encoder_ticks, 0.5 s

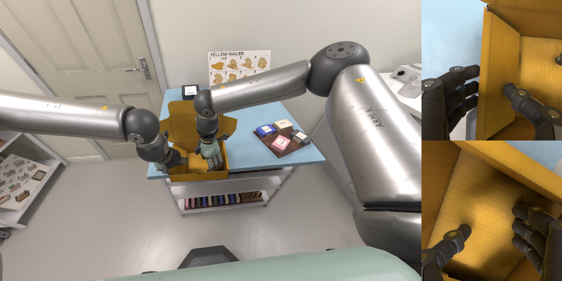R joints 108 13 -116 100 -66 14 -34, 494 -35 20, -1 -1 -100, -86 -50 1, 53, tips 0 -36 145, 23 34 146, 0 34 146, -23 34 146. L joints 106 31 -106 130 -76 -18 -84, 476 107 55, 40 -4 -92, -4 -100 3, 29, tips 0 24 144, 23 -22 146, 0 -23 146, -23 -23 146. Torso joints 683. Base. Head -6 47. Camera 131 -7 549, 68 -7 -73, -10 -99 0
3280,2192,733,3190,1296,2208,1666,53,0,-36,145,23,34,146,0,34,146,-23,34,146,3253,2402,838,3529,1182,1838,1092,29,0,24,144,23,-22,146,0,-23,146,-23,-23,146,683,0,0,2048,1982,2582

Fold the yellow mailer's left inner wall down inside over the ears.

3268,2191,725,3190,1305,2194,1665,58,0,-40,147,23,35,147,0,35,147,-23,37,148,3311,2235,708,3527,1167,1795,1276,4,0,12,141,23,-13,144,0,-13,144,-23,-13,144,683,0,0,2048,1982,2582
